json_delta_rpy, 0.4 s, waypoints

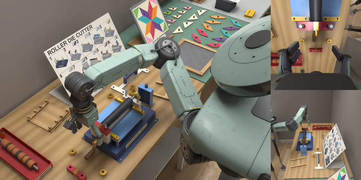R 592 145 150, -1 -1 -100, -100 1 1, 98. Base. Camera 59 607 1022, 42 -60 -68, -81 -58 1

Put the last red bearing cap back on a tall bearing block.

{"arm": {"position": {"x": -1.1, "y": 85.9, "z": -100.5}, "rotation": {"roll": 0.3, "pitch": -0.4, "yaw": 0.0}}, "base": {"forward": 0.0, "left": -0.1, "turn_left": 0.0}}
